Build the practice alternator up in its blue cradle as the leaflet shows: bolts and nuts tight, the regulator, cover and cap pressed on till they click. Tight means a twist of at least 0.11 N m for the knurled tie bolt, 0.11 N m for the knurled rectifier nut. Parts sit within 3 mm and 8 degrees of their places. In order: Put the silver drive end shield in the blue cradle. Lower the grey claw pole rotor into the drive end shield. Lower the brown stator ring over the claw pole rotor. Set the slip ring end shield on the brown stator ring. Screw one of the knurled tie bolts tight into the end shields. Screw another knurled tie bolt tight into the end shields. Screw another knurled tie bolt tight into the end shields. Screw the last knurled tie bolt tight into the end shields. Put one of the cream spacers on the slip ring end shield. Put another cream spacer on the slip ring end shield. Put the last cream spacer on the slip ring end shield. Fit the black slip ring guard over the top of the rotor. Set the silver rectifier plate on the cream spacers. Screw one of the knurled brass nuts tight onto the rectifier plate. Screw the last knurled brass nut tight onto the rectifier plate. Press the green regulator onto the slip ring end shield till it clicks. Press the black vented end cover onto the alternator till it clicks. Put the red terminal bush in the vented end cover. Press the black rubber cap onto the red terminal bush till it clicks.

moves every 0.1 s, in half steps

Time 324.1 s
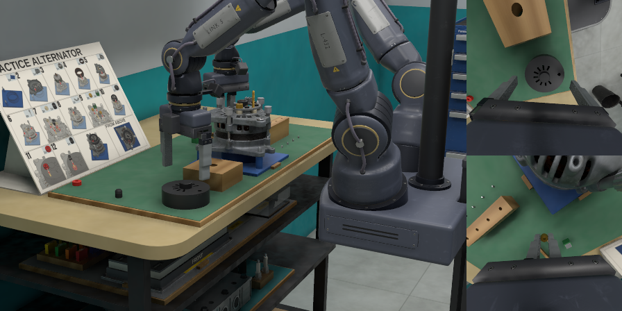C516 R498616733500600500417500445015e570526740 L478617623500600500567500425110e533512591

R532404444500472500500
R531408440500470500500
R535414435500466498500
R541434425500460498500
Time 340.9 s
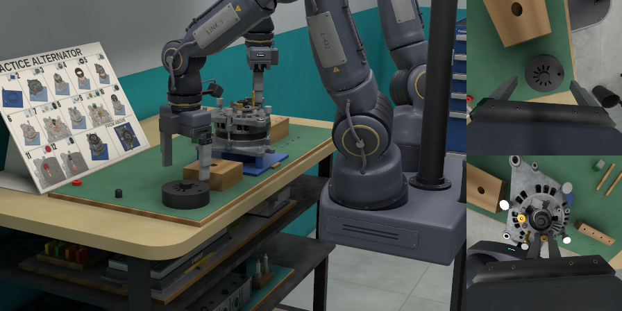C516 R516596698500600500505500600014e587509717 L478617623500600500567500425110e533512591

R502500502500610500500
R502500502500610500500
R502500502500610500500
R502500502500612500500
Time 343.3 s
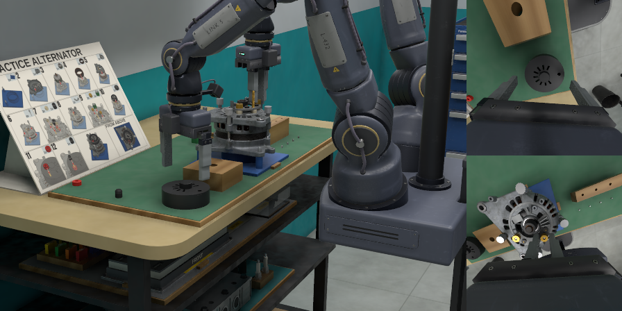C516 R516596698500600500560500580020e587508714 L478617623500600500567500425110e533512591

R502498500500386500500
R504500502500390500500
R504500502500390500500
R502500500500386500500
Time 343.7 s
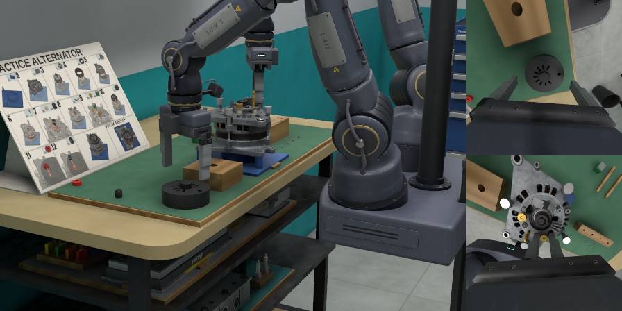C516 R516596698500600500481500598020e587509719 L478617623500600500567500425110e533512591

R502498500500388500500
R502498500500388500500
R502500500500388500500
R502500500500388500500
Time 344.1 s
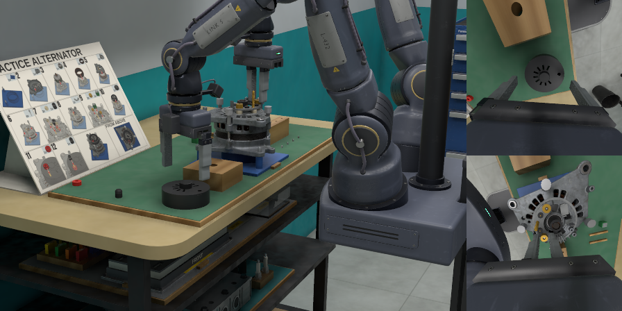C516 R516596698500600500414500552020e585511723 L478617623500600500567500425110e533512591

R504500502500388500500
R504498502500390500500
R502498500500388500500
R502500500500390500500
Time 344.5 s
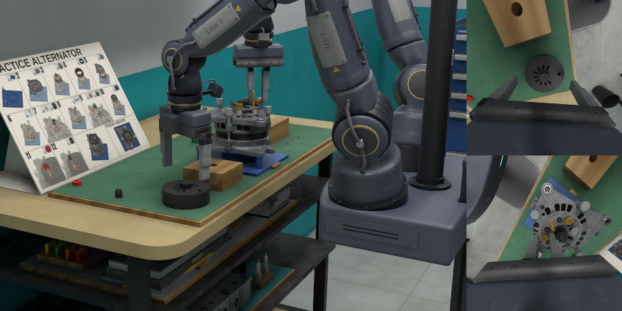C516 R516596698501600500404501471020e584513728 L478617623500600500567500425110e533512591

R502500500500388500500
R502500502500390500500
R502498500500398500480
R502498500500436500500
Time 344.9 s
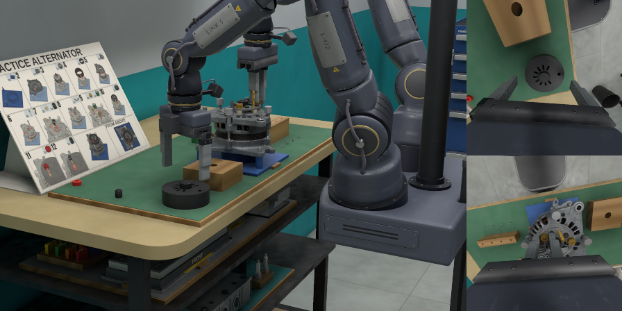C516 R516596698501600501455501411020e583515732 L478617623500600500567500425110e533512591

hold
R504500500498500500500
hold
hold
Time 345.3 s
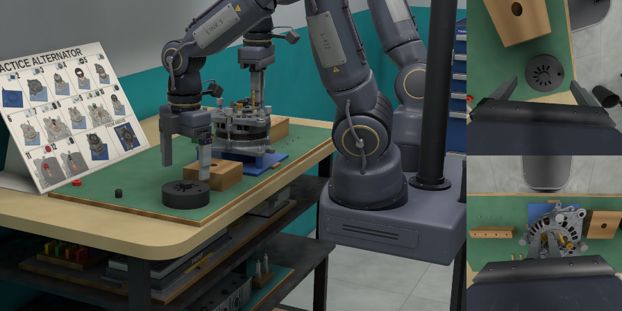C516 R516596698501600500463500407014e583515733 L478617623500600500567500425110e533512591

hold
hold
R502500502500546500500
R502500502500592500500
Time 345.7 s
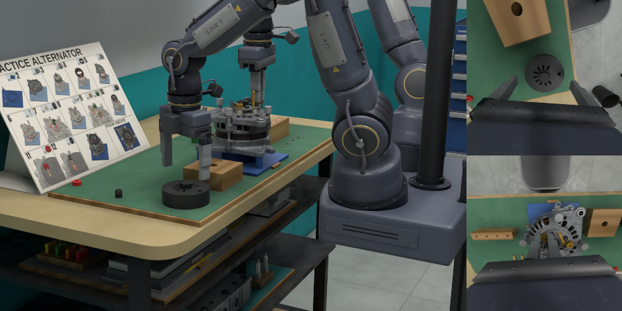C516 R516596698501600500452500412014e583515732 L478617623500600500567500425110e533512591

R502500502502612500500
R502500502502610500500
R502500502500610500500
R502500502500610500500
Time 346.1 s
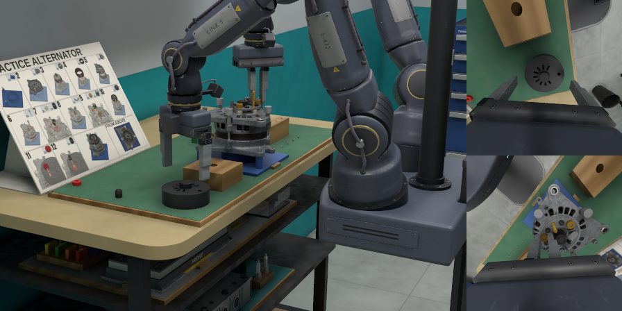C516 R516596698500600499403500476014e584513728 L478617623500600500567500425110e533512591

R502500502502610500500
R502500502502612500500
R502500502500610500500
R502500502500610500500
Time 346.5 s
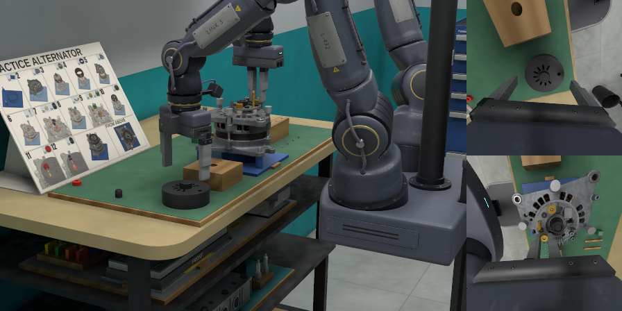C516 R516596698500600499417500556014e585511723 L478617623500600500567500425110e533512591

R504500502500610500500
R504500502500610500500
R504500502500612500500e505492471
R504500502500608500500
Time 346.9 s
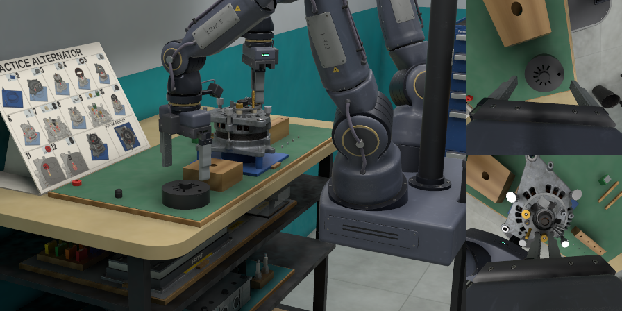C516 R516596698500600499484501599014e587509718 L478617623500600500567500425110e533512591

R502500500500610500500
R502500500500610500500
R502500500500610500500
R502500502500612500500
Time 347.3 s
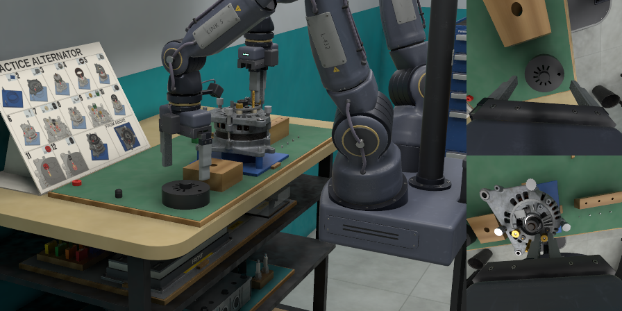C516 R516596698499600500561501579014e587508714 L478617623500600500567500425110e533512591

R502500502500612500500
R502500502500610500500
R502500502500612500500
R502500500500612500500
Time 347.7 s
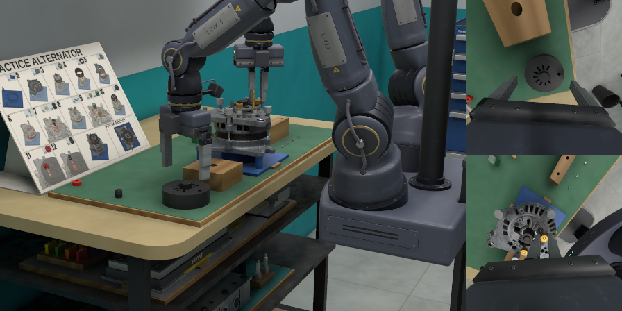C516 R516596698499600500600501507014e588507709 L478617623500600500567500425110e533512591

R502500500500610500500
R502500500500610500500
R502500502500610500500
R502500502500604500514
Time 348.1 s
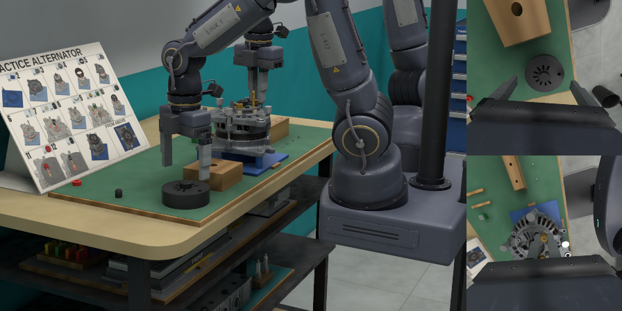C516 R516597698500600500573500432014e588507703 L478617623500600500567500425110e533512591

R502500502500568500506
R502500502500522500500
R502498502500462500500
R502498500500412500500
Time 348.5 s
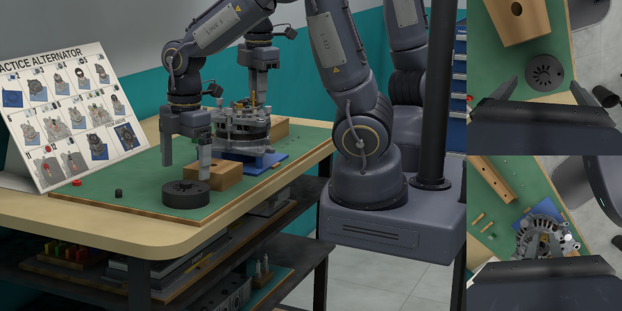C516 R516597698500600500560500420020e588507701 L478617623500600500567500425110e533512591

R504498500500390500500
R504498500500388500500
R502498500500388500500
R502498500500390502500
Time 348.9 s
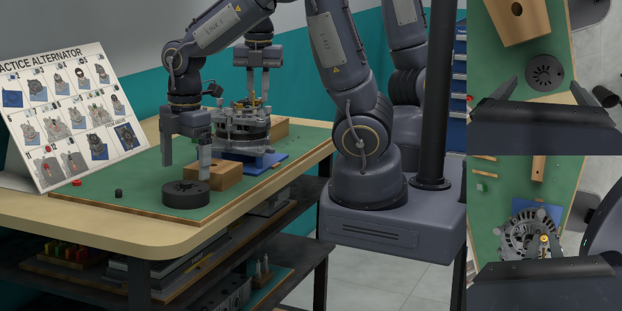C516 R516596698500600500600500490020e588507708 L478617623500600500567500425110e533512591

R502500500500390500500
R502500502500390500500
R502498502500388500500
R504498500498388500500
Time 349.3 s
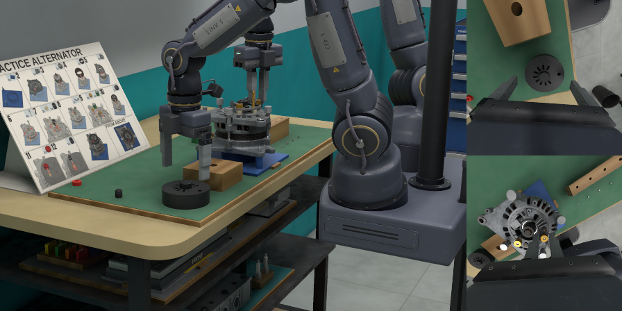C516 R516596698500600500574500567020e587508713 L478617623500600500567500425110e533512591

R504500500500390500500
R502500500500388500500
R502498500500386500500
R502498502500388500500
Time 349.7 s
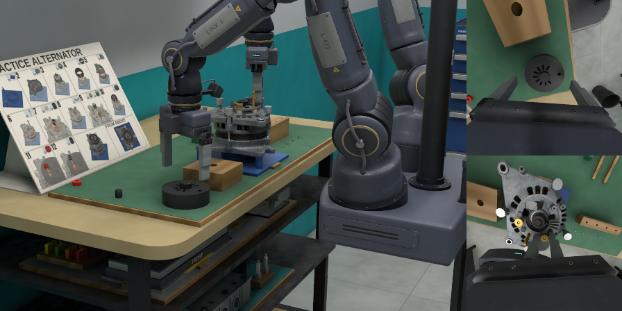C516 R516596698500600500501500600020e587509718 L478617623500600500567500425110e533512591

R502500502500388500500
R502500500500388500500
R502498500500388500500
R504498500500386500500
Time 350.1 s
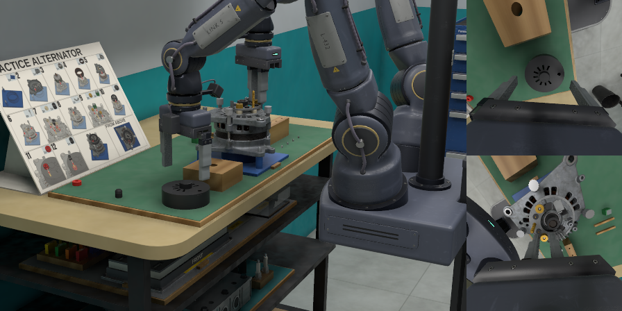C516 R516596698500600499427500568020e586511722 L478617623500600500567500425110e533512591

R504500500500388500500
R502500500500388500500
R502498502500388500500
R502498500500390500500
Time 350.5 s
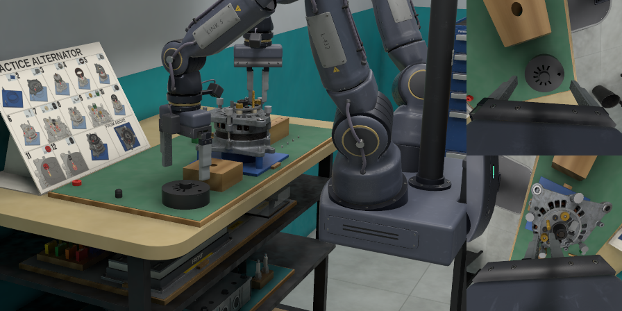C516 R516596698501600500400501491020e584512727 L478617623500600500567500425110e533512591

R502500500500390500500e495506513
R502500500500386500500
R504498500500388502500
R504498502498398500480
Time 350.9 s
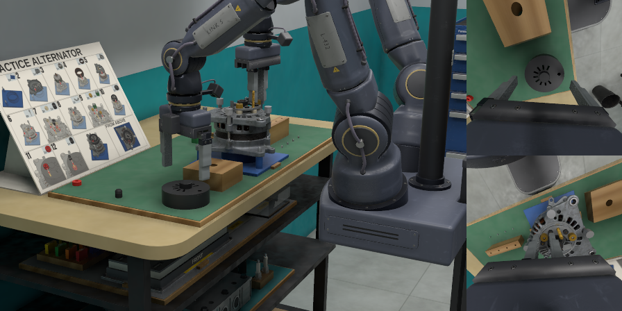C516 R516596698500600500440501420020e583514730 L478617623500600500567500425110e533512591

R502500502500440500500
R502500500500480500500
hold
R502498500
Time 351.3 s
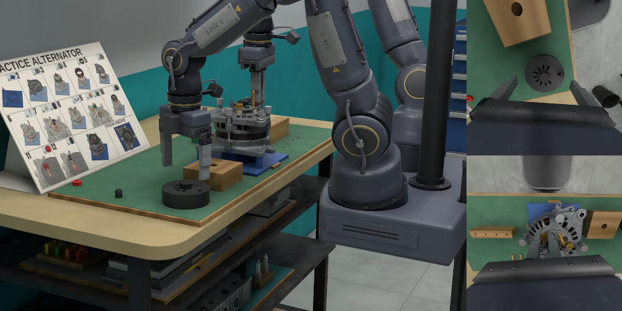C516 R516596698500600500463500407015e583515732 L478617623500600500567500425110e533512591

hold
hold
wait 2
R502498502500546500500
R502498502500590500500
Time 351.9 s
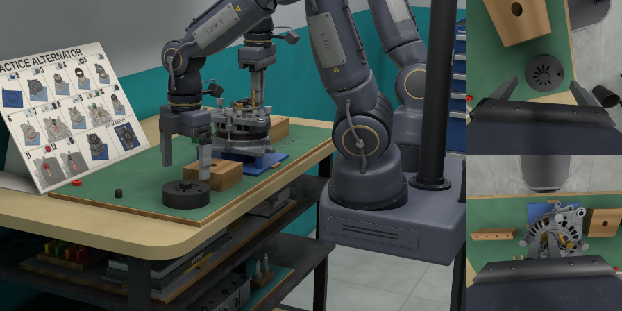C516 R516596698501600500451500413014e583515731 L478617623500600500567500425110e533512591

R502500502502606500500
R502500502502608500500
R502500500500606500500
R502500500500610500500
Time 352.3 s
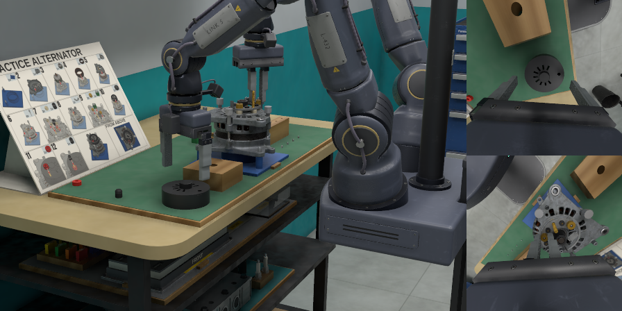C516 R516596698500600500403500474014e584512727 L478617623500600500567500425110e533512591

R502500500500606500500
R502500500500608500500
R502500500500610500500
R502498502500608500500
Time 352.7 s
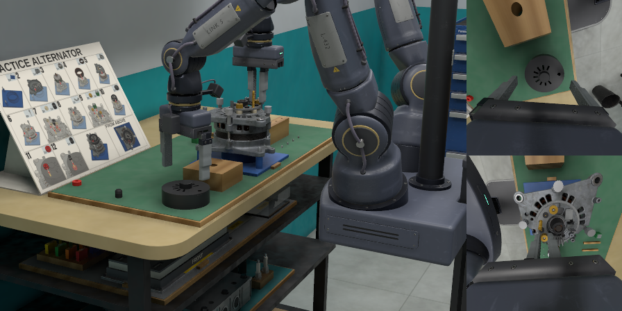C516 R516597698500600499414500552014e585511723 L478617623500600500567500425110e533512591

R502500502500606500500
R502500502500608500500
R502500500500608500500
R502498500500606500500
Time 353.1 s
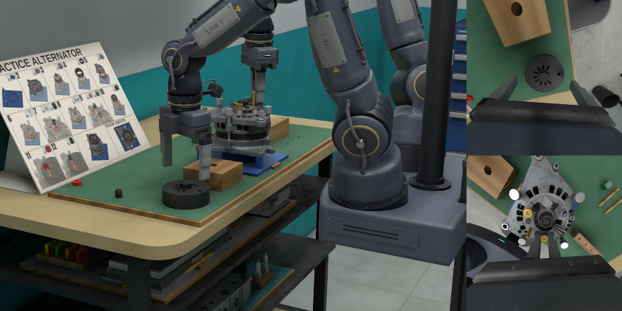C516 R516597698500600499477500597014e586509719 L478617623500600500567500425110e533512591

R502500500500608500500
R502500502500608500500
R502500502500608500500
R502498502500606500500
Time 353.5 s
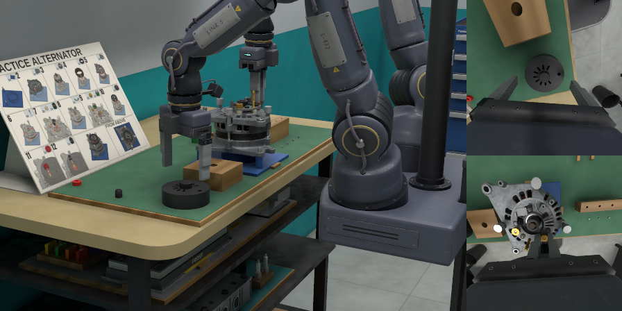C516 R516597698500600500554500584014e587508715 L478617623500600500567500425110e533512591

R502500502500608500500
R502500500500604500500
R502498500500486500500
hold
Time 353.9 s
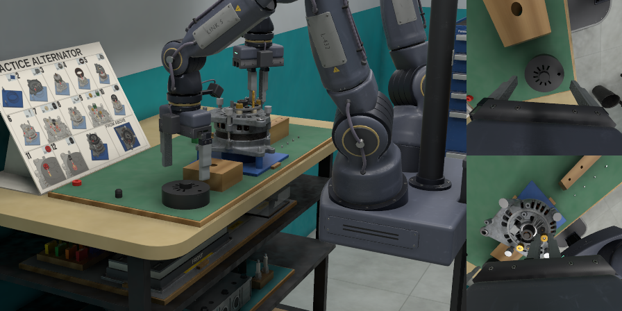C516 R516597698500600500585500552014e587508712 L478617623500600500567500425110e533512591

R502498502
hold
hold
R502498502500546500500
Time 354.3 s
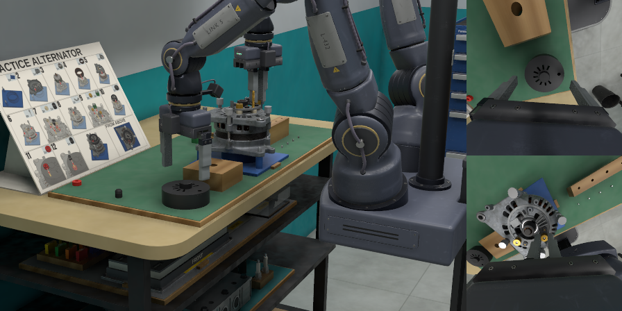C516 R516597698500600500580500559014e587508713 L478617623500600500567500425110e533512591

R502498502500584500515
R502498502500566502506
R502498500500530502500
hold
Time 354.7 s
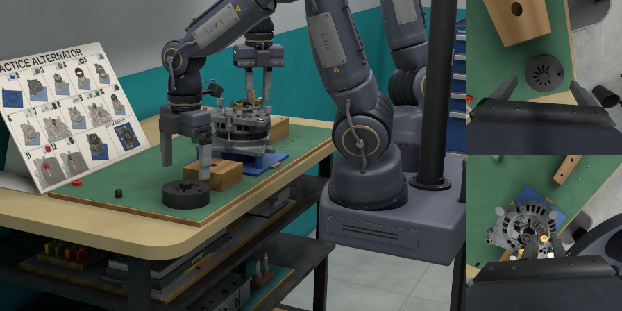C516 R516596698499600500597501523029e588507711 L478617623500600500567500425110e533512591

R502500500500502500500
hold
hold
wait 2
R500478504500498500500
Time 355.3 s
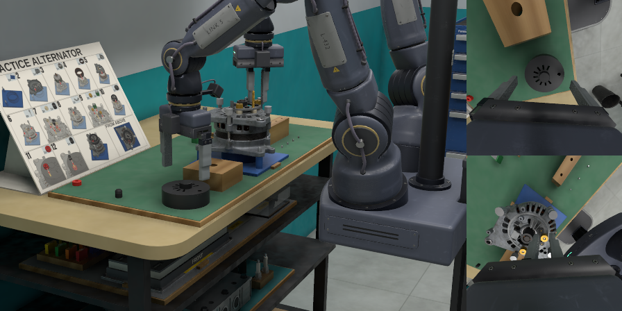C516 R516597698499600500597501523020e588507710 L478617623500600500567500425110e533512591

R491460513500492500514
R468468536500478500500
R447490559500464500500
R434504570500456500500
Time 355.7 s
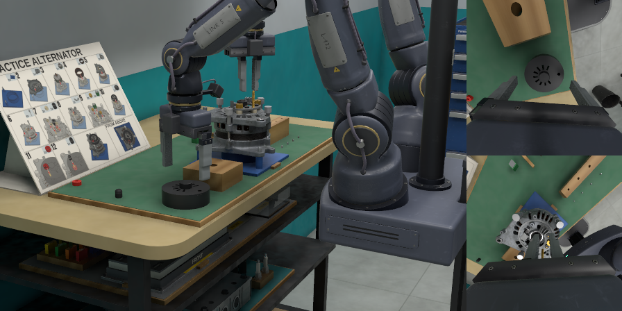C516 R509591705500600500593500538022e584509712 L478617623500600500567500425110e533512591

R432508573500454500500
R436518570500456500500
R438528568502458502500
R443546561502462502500
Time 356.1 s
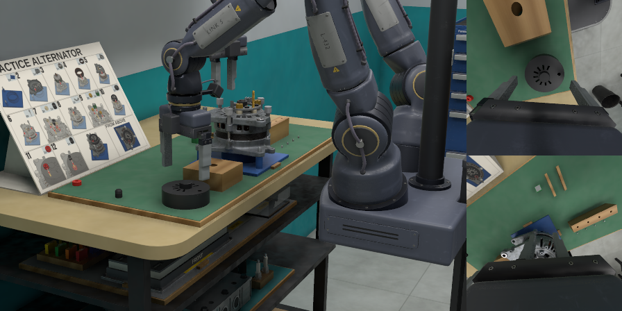C516 R494595720500600500575500566034e570516718 L478617623500600500567500425110e533512591

R448560555500466502500
R452568552500466502500
R452570552500468502500
R459568545500472500500
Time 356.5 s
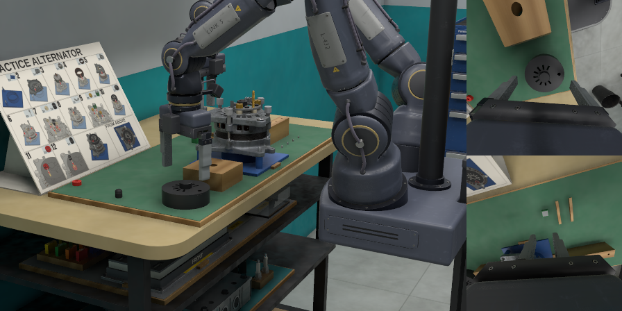C516 R483609732500600500556500583034e557527723 L478617623500600500567500425110e533512591

R468560536500478502500
R481550522500486502500
R491536511500492502500
R498518502
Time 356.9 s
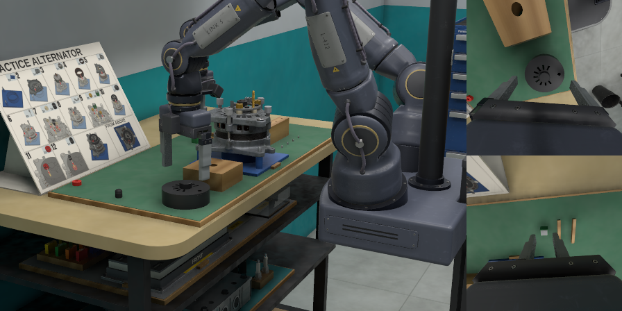C516 R478620737500600499546501589034e551535727 L478617623500600500567500425110e533512591

R502506502
hold
hold
R502514500500508500500
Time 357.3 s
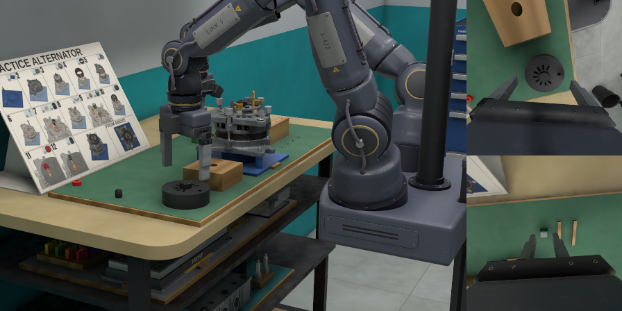C516 R477622737499600500546501589034e551535727 L478617623500600500567500425110e533512591

R500528500500512500500
R500532500500508500500
R502526502
R504520500
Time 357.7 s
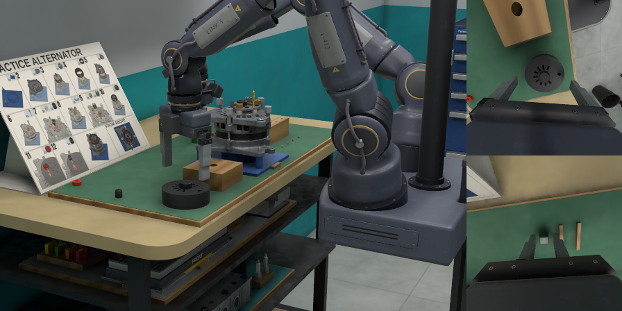C516 R477628738500600500550500586034e549538727 L478617623500600500567500425110e533512591

R504514500
R502508500
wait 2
R502498500500500500466
hold
